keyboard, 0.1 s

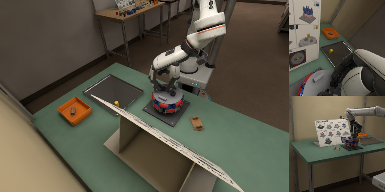R 68 427 486, 0 100 0, -97 0 25, 23, tips 21 45 176, 33 89 177, 9 89 177, -14 61 80, -31 59 73. Camera 555, -4 71 71, 100 5 0

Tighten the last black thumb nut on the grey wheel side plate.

> z4 thumb 0 -2 0 ring 0 -2 4 little 0 -1 3
